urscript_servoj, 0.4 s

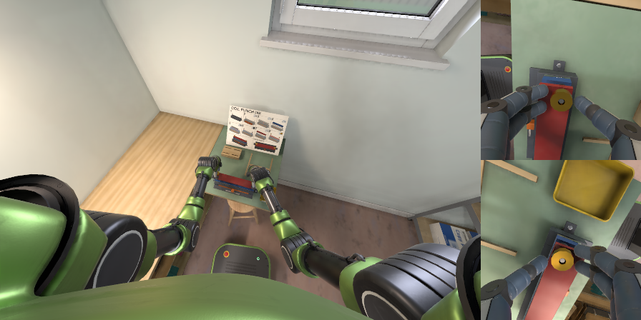R joints -25 7 77 -7 -45 -169, 532 -18 106, 0 0 -100, -95 -30 0, 33, tips 0 -25 146, 12 25 146, -12 25 147. L joints 1 6 79 7 -46 169, 569 217 106, 0 0 -100, 99 -13 0, 33, tips 0 26 145, 12 -24 146, -12 -25 146. Torso joints 824. Base. Head 7 57. Camera 104 9 1016, 54 7 -84, 12 -99 0
servoj([-0.4428, 0.1270, 1.3522, -0.1239, -0.7861, -2.9483]) # right
rq_move(189) # right
set_thumb([0.000, -0.025, 0.146]) # right
set_index([0.012, 0.025, 0.146]) # right
set_middle([-0.012, 0.025, 0.147]) # right
servoj([0.0111, 0.1116, 1.3737, 0.1216, -0.7946, 2.9486]) # left
rq_move(189) # left
set_thumb([0.000, 0.026, 0.145]) # left
set_index([0.012, -0.024, 0.146]) # left
set_middle([-0.012, -0.025, 0.146]) # left
set_torso([0.824])
set_base([0.000, 0.000, 0.0000])
set_head([0.1237, 0.9963])

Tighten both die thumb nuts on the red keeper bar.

servoj([-0.4502, 0.1278, 1.3523, -0.1798, -0.7971, -2.8589]) # right
rq_move(216) # right
set_thumb([0.000, -0.019, 0.146]) # right
set_index([0.012, 0.017, 0.147]) # right
set_middle([-0.012, 0.019, 0.147]) # right
servoj([0.0219, 0.1149, 1.3701, 0.1808, -0.8049, 2.8551]) # left
rq_move(205) # left
set_thumb([0.000, 0.018, 0.143]) # left
set_index([0.012, -0.018, 0.145]) # left
set_middle([-0.012, -0.019, 0.145]) # left
set_base([0.000, 0.000, 0.0003])
